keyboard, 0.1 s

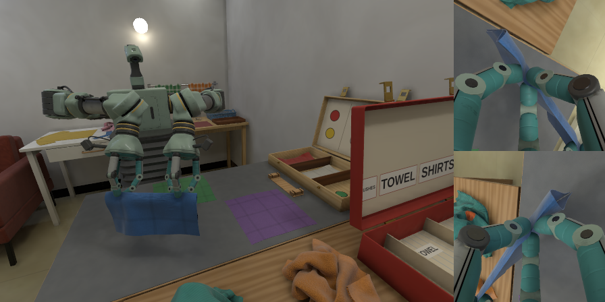R -290 276 476, -5 85 -53, 10 53 84, 6, tips 0 -7 146, 10 7 147, -11 8 147. L -130 274 457, -6 85 -52, -10 -53 -85, 5, tips 0 6 145, 10 -7 147, -11 -7 147. Base. Camera 484, -1 34 94, 100 3 0

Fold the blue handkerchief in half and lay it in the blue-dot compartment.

R> x6 L> x4 B -2 26 0.2
